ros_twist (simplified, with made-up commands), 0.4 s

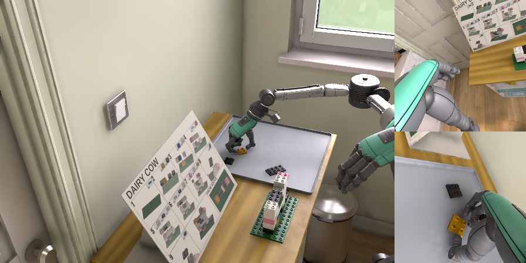R 546 -498 6, 1 -1 -100, 94 33 0, 24, tips 16 20 107, 16 74 108, 6 44 74, -10 40 66, -22 39 60. L 349 95 346, 0 0 -100, -100 0 0, 96, tips 15 12 123, 21 -106 124, 4 -106 125, -13 -107 122, -28 -104 102. Base. Camera 691 751 909, 1 -84 -54, -100 2 -5

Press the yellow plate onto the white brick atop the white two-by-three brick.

right_twist: {linear: {x: 0.001, y: -0.001, z: -0.013}, angular: {x: 0.00, y: 0.00, z: 0.00}}
right_gripper: {position: 0.017}
right_thumb: {thumb_x: 0.002, thumb_y: 0.003, thumb_z: 0.000}
right_index: {index_x: 0.002, index_y: -0.018, index_z: -0.001}
right_middle: {middle_x: 0.000, middle_y: 0.000, middle_z: 0.000}
right_ring: {ring_x: 0.000, ring_y: 0.000, ring_z: 0.000}
right_little: {little_x: 0.000, little_y: 0.000, little_z: 0.000}
left_twist: {linear: {x: 0.000, y: 0.000, z: 0.000}, angular: {x: 0.00, y: 0.00, z: 0.00}}
left_gripper: {position: 0.096}
left_thumb: {thumb_x: 0.000, thumb_y: 0.000, thumb_z: 0.000}
left_index: {index_x: 0.000, index_y: 0.000, index_z: 0.000}
left_middle: {middle_x: 0.000, middle_y: 0.000, middle_z: 0.000}
left_ring: {ring_x: 0.000, ring_y: 0.000, ring_z: 0.000}
left_little: {little_x: 0.000, little_y: 0.000, little_z: 0.000}
cmd_vel: {linear: {x: 0.000, y: 0.000}, angular: {z: 0.000}}
